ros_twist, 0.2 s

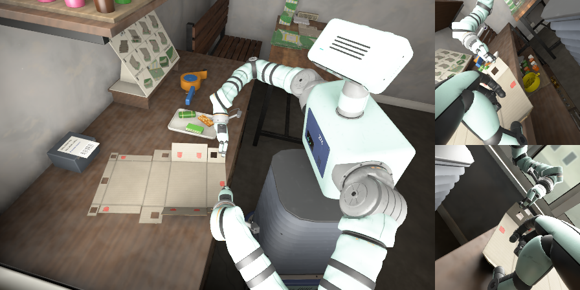R 398 -116 44, 0 22 -98, 1 98 22, 28, tips 13 11 90, 13 67 92, 5 36 62. L 399 115 44, 0 -22 -98, 0 98 -22, 28, tips 13 -11 90, 13 -67 92, 5 -37 63. Base. Camera 485 507 725, -7 -70 -71, -100 2 8

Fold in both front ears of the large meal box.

right_twist: {linear: {x: -0.001, y: 0.075, z: 0.047}, angular: {x: -0.15, y: 0.00, z: 0.00}}
right_gripper: {position: 0.028}
right_thumb: {thumb_x: 0.000, thumb_y: 0.000, thumb_z: 0.000}
right_index: {index_x: 0.000, index_y: 0.000, index_z: 0.000}
right_middle: {middle_x: 0.000, middle_y: 0.000, middle_z: 0.000}
left_twist: {linear: {x: -0.001, y: -0.075, z: 0.044}, angular: {x: 0.14, y: -0.01, z: 0.00}}
left_gripper: {position: 0.028}
left_thumb: {thumb_x: 0.000, thumb_y: 0.000, thumb_z: 0.000}
left_index: {index_x: 0.000, index_y: 0.000, index_z: 0.000}
left_middle: {middle_x: 0.000, middle_y: 0.000, middle_z: 0.000}
cmd_vel: {linear: {x: 0.000, y: 0.000}, angular: {z: 0.00}}
